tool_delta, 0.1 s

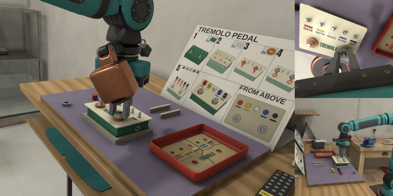R -39 233 537, 0 100 0, 95 0 -31, 22. Camera 312, 4 34 94, 99 -11 0

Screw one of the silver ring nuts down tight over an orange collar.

R500500500500500500513
